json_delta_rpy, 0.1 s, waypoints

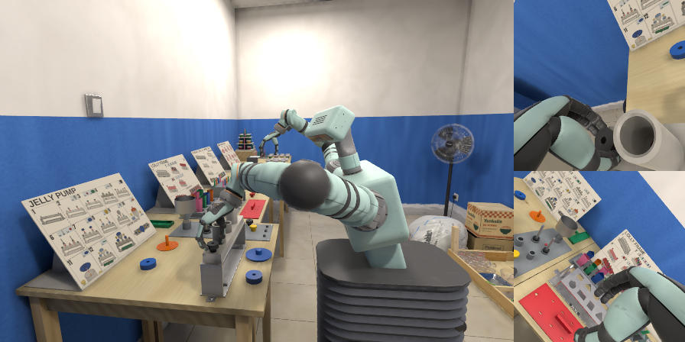R 433 -392 308, 0 0 -100, 100 9 0, 47, tips 13 10 105, 17 70 106, 3 69 105. L 517 287 142, 0 1 -100, -74 -67 -1, 31, tips 13 -18 104, 18 -60 105, 4 -62 105. Base. Camera 286 951 467, 15 -97 -18, -99 -15 -2

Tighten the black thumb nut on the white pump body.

{"right": {"position": {"x": -0.2, "y": 0.1, "z": 0.1}, "rotation": {"roll": 0.0, "pitch": -0.1, "yaw": 0.5}, "grip": 0.58, "thumb": {"thumb_x": 0.1, "thumb_y": -0.8, "thumb_z": 0.0}, "index": {"index_x": -0.1, "index_y": -0.2, "index_z": 0.0}}, "left": {"position": {"x": 0.3, "y": 0.5, "z": -0.1}, "rotation": {"roll": 0.0, "pitch": 0.2, "yaw": -0.7}, "grip": 0.39, "thumb": {"thumb_x": 0.1, "thumb_y": 2.7, "thumb_z": 0.6}, "index": {"index_x": 0.0, "index_y": -2.2, "index_z": 0.5}, "middle": {"middle_x": 0.0, "middle_y": 5.0, "middle_z": 0.0}}, "base": {"forward": -0.1, "left": 0.0, "turn_left": 0.0}}
